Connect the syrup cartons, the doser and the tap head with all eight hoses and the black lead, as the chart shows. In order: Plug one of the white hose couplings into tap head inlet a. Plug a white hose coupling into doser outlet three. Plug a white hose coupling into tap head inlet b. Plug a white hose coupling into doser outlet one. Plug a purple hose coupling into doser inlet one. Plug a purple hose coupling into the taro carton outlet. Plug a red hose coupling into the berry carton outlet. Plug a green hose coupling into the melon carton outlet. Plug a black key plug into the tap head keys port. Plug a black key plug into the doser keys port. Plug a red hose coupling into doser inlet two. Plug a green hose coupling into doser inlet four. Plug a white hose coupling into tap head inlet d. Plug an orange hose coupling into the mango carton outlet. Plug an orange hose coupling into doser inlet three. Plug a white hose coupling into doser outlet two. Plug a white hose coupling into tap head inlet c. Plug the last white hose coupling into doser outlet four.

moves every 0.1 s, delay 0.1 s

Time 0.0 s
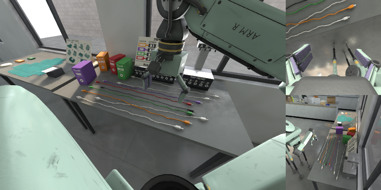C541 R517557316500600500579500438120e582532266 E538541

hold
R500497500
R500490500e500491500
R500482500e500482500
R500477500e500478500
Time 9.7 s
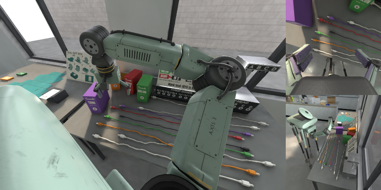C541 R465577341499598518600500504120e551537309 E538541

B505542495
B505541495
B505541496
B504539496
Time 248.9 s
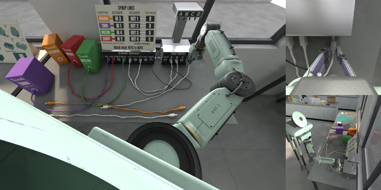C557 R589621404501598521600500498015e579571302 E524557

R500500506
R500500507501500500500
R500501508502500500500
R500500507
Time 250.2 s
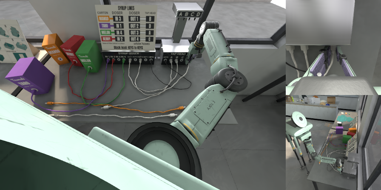C557 R589621407500598520600500498015e576571306 E524557

R500500498
hold
hold
R500500499499500500510
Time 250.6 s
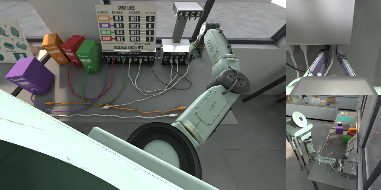C557 R589621407501598522600500498015e577571305 E524557

hold
R500500498
hold
hold
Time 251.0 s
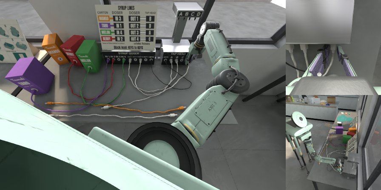C557 R589621407501598521600500498025e576571305 E524557

hold
hold
hold
R499500501
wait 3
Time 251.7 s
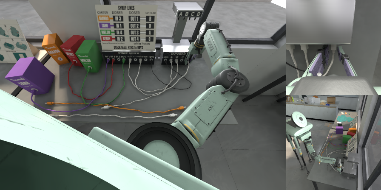C557 R589621407500598521600500498025e576571305 E524557

R498495497
R494489493
R483484485e512490482
R472481478e516490475
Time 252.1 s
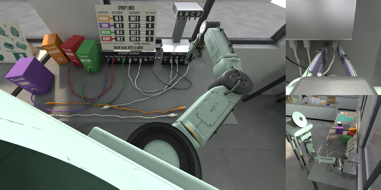C557 R587617404501598521600500497025e578570303 E524557

R464483474e515492475
R461486473e512493479
R465490477e508494485
R471493482e505495490
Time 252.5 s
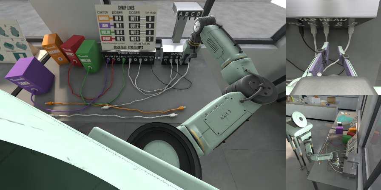C557 R571610393501598522600499497025e584566293 E524557

R481496488
R490498493
R495499497
hold
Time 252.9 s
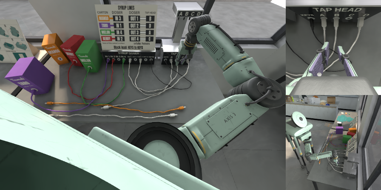C557 R564609389501598521600500497025e586564290 E524557

R499500500
hold
hold
B499503500
B497507500
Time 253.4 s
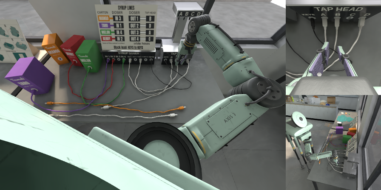C557 R564609389500598521600500498025e586564290 E524557

B495511500
B493516500
B492520500
R500500500 B490524500
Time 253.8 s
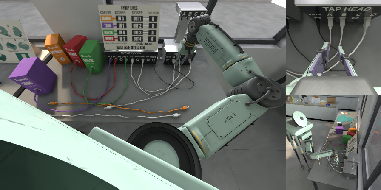C557 R564609389500598521600500498025e587564290 E524557

B488527500
B486531500
B485535500
B484537500
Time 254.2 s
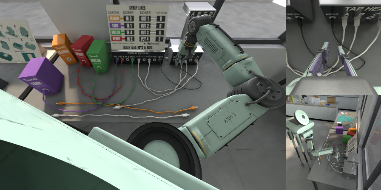C557 R564609389500598521600500498025e588564290 E524557

B483539500
B482540500
B482542500
B482542500
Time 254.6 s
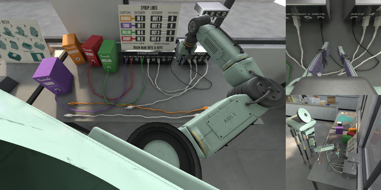C557 R564609389500598521600500498025e586564290 E524557

B481542500
B481542500
B482541501
B482541501
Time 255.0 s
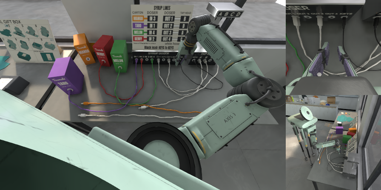C557 R564608389501598521600500498025e588565290 E524557

B483539500
B484536500
B486533500
B487530500
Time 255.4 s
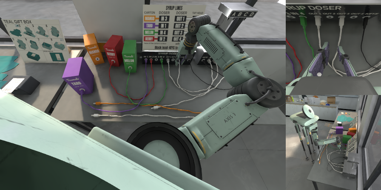C557 R564609389501598521600500498025e588564290 E524557

B488527500
B490523500
B492519500
B494515500
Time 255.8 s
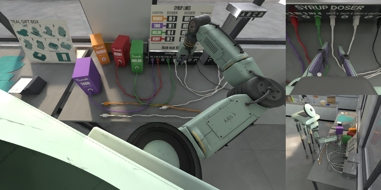C557 R564608389501598521600500498025e587565290 E524557

B496510500
B497505500
hold
hold
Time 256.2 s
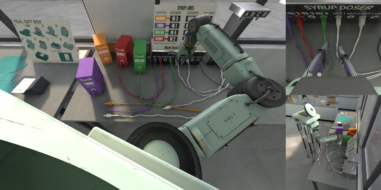C557 R564609389501598521600500498025e586564290 E524557

hold
hold
hold
R495500497500498500500
R488501492500495500500
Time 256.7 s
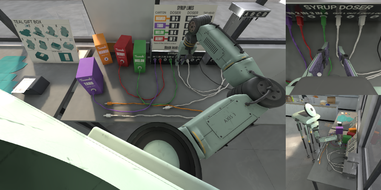C557 R564609389500598521600500498025e586564290 E524557

R477501486500492500500
R466502480500488500500
R456503473500484500500e504501492
R449503469499481501500e504501492
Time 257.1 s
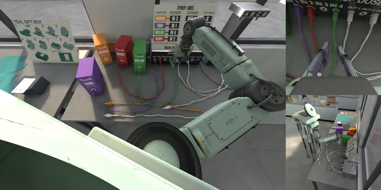C557 R551609381498598521599500513025e588566286 E524557

R446503467499479501500e502504497
R445504467499478501500e500505501
R445504467500477501500e497505506
R445504467500477500500e496504509
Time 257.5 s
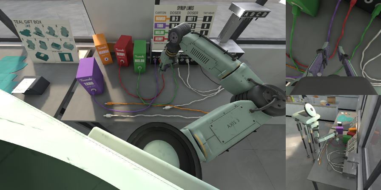C557 R530610369492598519592500540025e588567285 E524557

R445504467499478501500e493502514
R444504467499477501500
R444504467499477501500
R444505467499477501500
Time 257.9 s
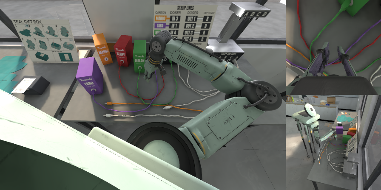C557 R506612354486598516573500569025e586568291 E524557

R443506467499477501500e479500531
R444506467500478501500e476497532
R445505468500478501500
R446506468499478501500
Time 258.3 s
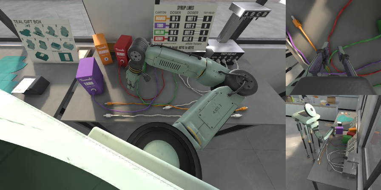C557 R481615339481598510545500589025e577568304 E524557

R451507471499479500500
R457507475500480501500e466502529
R464506479500483501500e471500523
R473506485500487501500
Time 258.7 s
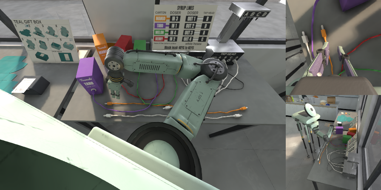C557 R457618325479598502511501599025e558569322 E524557

R481505490500491501500
R490503494500495500500
R496502497
hold
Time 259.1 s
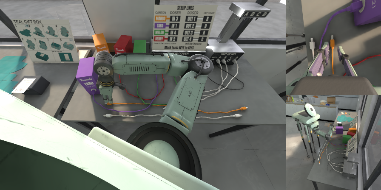C557 R450620321479598499499500600025e553570325 E524557

hold
hold
hold
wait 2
R500504500
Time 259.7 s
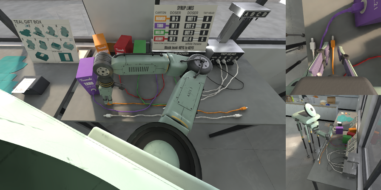C557 R450620321479598499499500600025e553570325 E524557

R500509499
R501513498
R501514499
R501513500
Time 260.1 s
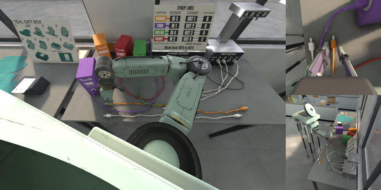C557 R450624321479598499499500600025e553572325 E524557

R500511500
R500510500
R500508500
R500507500
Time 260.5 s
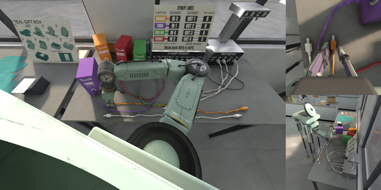C557 R450629321479598499499500600025e554575325 E524557

R500505499
hold
hold
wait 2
R500500500500500500484
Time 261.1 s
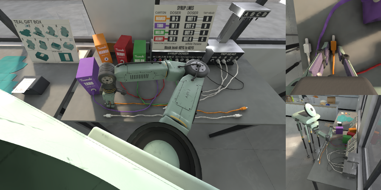C557 R450631321479598499499500600025e554576325 E524557

hold
hold
hold
hold
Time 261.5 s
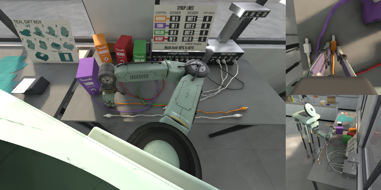C557 R450631321479598499499500600015e554576325 E524557

hold
hold
hold
R500494501
R499488504
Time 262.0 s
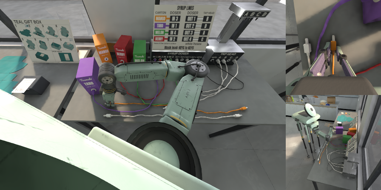C557 R450631321479598499499501600015e554576325 E524557

R498480514500501500500e497486501
R496475524499503500500
R495476535499510500500
R494481543500517500500
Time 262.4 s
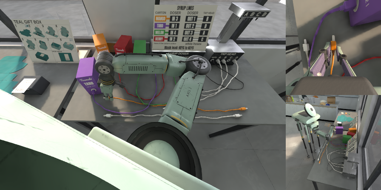C557 R449621328479598499503501600015e553571326 E524557

R493486546501523500500e489488505
R493490546501526500500e488486505
R493493547501528500500e485487506
R492494548501529500500e482488507
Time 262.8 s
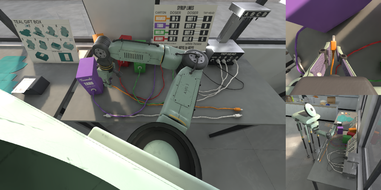C557 R446616349480598506538501593015e548566328 E524557

R492496549501529500500
R492497549501529500500
R491499548501529500500
R490500547501528500500e470493509
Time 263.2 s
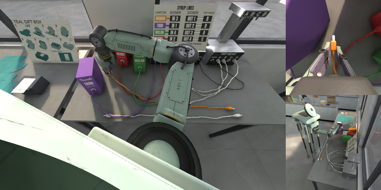C557 R443614370485598514574501568015e538562332 E524557

R488501548501528499500
R486503546501526499500
R484507545502521500500
R483510541502515500500
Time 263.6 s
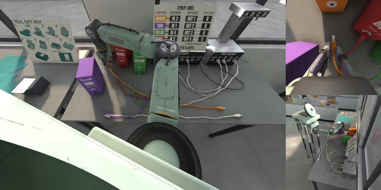C557 R437615393494598519595500530015e519562337 E524557

R483512533501508500500
R484513523e471506502
R488511514
R492507507
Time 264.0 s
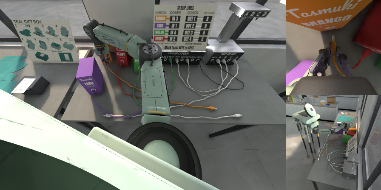C557 R431620404495598519597500523015e507564338 E524557

R496504502
hold
R500500500
hold
hold
